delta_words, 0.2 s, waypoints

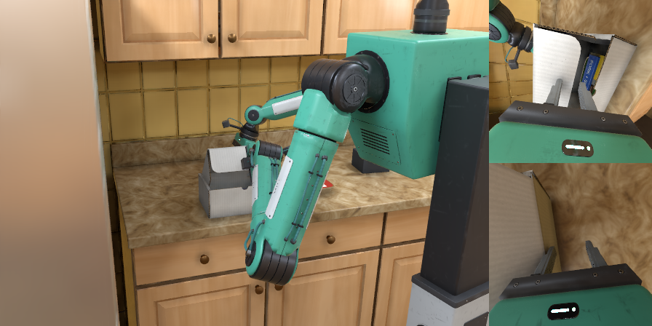R -29 622 1662, -36 93 -11, -32 -1 95, 60. L 22 549 1478, -22 50 84, 17 86 -48, 34. Base. Camera 710, 0 34 94, 100 -1 0

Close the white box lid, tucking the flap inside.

R down 2 tipaway 0 open 1 L right 3 down 14 near 6 tipnear 9 ccw 2 tipright 1 close 1 B500500500
